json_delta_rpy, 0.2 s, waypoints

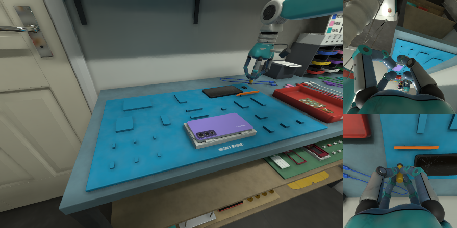R 487 -595 70, 0 2 -100, 83 56 1, 7, tips 0 -10 122, 10 0 122, 0 11 122, -11 0 123. L 356 123 159, -7 -41 -91, 63 69 -36, 6, tips 0 0 123, 19 0 91, 0 -19 91, -19 0 91. Base. Head -27 35. Camera 155 -40 260, 73 -37 -57, -45 -89 0

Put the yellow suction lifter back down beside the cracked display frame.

{"right": {"position": {"x": 21.3, "y": -3.8, "z": -2.0}, "rotation": {"roll": -0.3, "pitch": 0.6, "yaw": 0.0}, "grip": 0.00, "thumb": {"thumb_x": 0.0, "thumb_y": 22.1, "thumb_z": -15.2}, "index": {"index_x": -30.8, "index_y": 0.0, "index_z": -24.8}, "middle": {"middle_x": 0.0, "middle_y": -31.3, "middle_z": -25.1}, "ring": {"ring_x": 32.1, "ring_y": 1.0, "ring_z": -25.2}}, "left": {"position": {"x": 0.3, "y": 0.1, "z": -0.2}, "thumb": {"thumb_x": 0.0, "thumb_y": -0.2, "thumb_z": 0.8}, "index": {"index_x": 0.2, "index_y": 0.0, "index_z": 0.5}, "middle": {"middle_x": 0.0, "middle_y": -0.3, "middle_z": 0.5}, "ring": {"ring_x": -0.2, "ring_y": 0.0, "ring_z": 0.5}}, "base": {"forward": -0.1, "left": -0.1, "turn_left": 0.0}, "head": {"pan": 0.0, "tilt": 0.1}}
